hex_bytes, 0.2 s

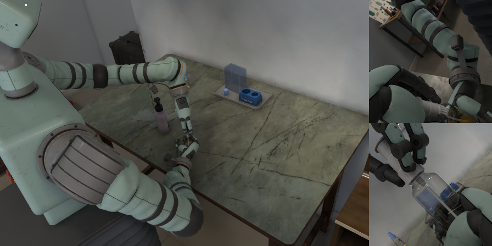R -114 797 893, -36 -11 93, 93 -4 36, 0, tips -6 14 97, 17 29 65, 5 24 60. L -99 729 843, -1 100 3, -30 -3 95, 15, tips 13 -25 104, 18 -51 105, 3 -54 105. Base. Camera 887, -9 64 76, 99 14 0

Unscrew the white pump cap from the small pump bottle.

800800800800800800F998008008008008008008008008008008008007F7809363FFF8007E07F17FB8127FA8018107FC800800800
